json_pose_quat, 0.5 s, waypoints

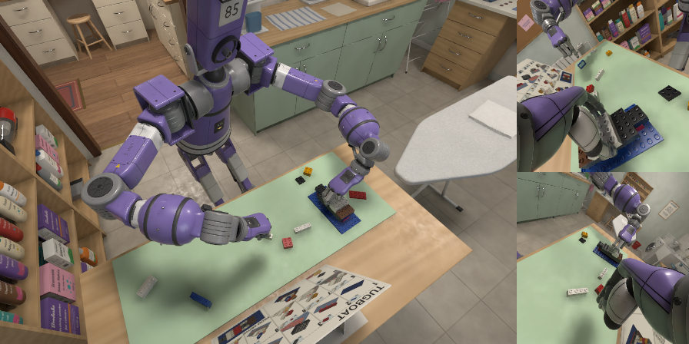R 480 -223 1002, 0 -1 -100, 23 97 0, 0, tips 21 44 80, 18 46 124, 6 43 75, -10 40 66. L 555 104 939, 0 0 -100, 21 98 0, 58, tips 14 -9 125, 23 -81 125, 6 -81 125, -10 -43 56. Base. Camera 733 -429 1729, -45 42 -79, 71 71 -3
{"right": {"position": [0.480, -0.223, 1.002], "rotation": [0.001, 0.116, 0.993, -0.003], "gripper": 0.000, "thumb": [0.021, 0.044, 0.080], "index": [0.018, 0.046, 0.124], "middle": [0.006, 0.043, 0.075], "ring": [-0.010, 0.040, 0.066]}, "left": {"position": [0.555, 0.104, 0.939], "rotation": [0.001, 0.108, 0.994, 0.001], "gripper": 0.058, "thumb": [0.014, -0.009, 0.125], "index": [0.023, -0.081, 0.125], "middle": [0.006, -0.081, 0.125], "ring": [-0.010, -0.043, 0.056]}, "base": [0.000, 0.000, 0.000]}

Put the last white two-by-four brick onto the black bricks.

{"right": {"position": [0.480, -0.222, 1.003], "thumb": [0.022, 0.045, 0.081], "index": [0.018, 0.047, 0.124]}, "left": {"position": [0.554, 0.100, 0.937], "rotation": [0.001, 0.112, 0.994, 0.001], "gripper": 0.043, "thumb": [0.016, -0.041, 0.119], "index": [0.022, -0.065, 0.123], "middle": [0.005, -0.065, 0.121], "ring": [-0.010, -0.042, 0.056]}}
